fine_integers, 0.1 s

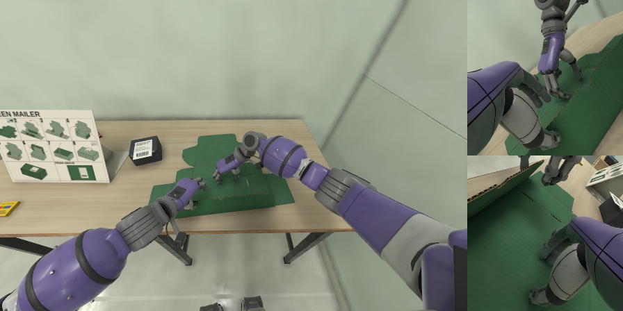R 464 -36 17, 1 0 -100, -1 100 0, 46, tips 16 15 124, 23 76 125, 6 75 125, -10 41 60. L 367 74 82, 32 -18 -93, -81 46 -37, 46, tips 14 -16 124, 24 -77 126, 6 -77 125, -10 -40 66. Base. Camera 84 -11 572, 68 -9 -73, -14 -99 0
46378,-3613,1683,-225,31337,-1,4580,1586,1466,12395,2311,7609,12461,649,7483,12476,-1008,4107,5988,36688,7425,8191,-14594,25151,-4756,4613,1449,-1615,12438,2356,-7746,12576,604,-7711,12521,-982,-4022,6603,0,0,0

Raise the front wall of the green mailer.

46113,-3868,196,-223,31420,0,3086,1488,1967,12395,2310,7503,12474,649,7583,12476,-1008,4107,6088,39477,7448,7077,-14736,25345,-4549,2946,1364,-2464,12345,2352,-7731,12574,600,-7691,12534,-982,-3949,6609,1,3,0
